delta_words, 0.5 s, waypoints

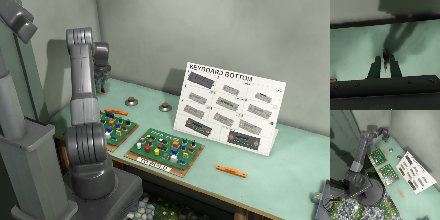R -350 1009 1655, -15 99 8, 48 0 88, 19. Base. Camera 1039, -1 57 82, 100 2 0

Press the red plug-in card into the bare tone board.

R down 3 cw 1 close 19 B500500500
